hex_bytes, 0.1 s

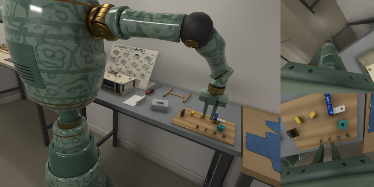R 344 384 638, -1 100 0, 86 1 -52, 22. L -547 309 1149, 0 100 0, 99 0 12, 38. Base. Camera 1332, 3 42 91, 100 -7 0

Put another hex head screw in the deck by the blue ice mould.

7EE8A08597FC7FD7F1CBC800800800800800800A73800800800
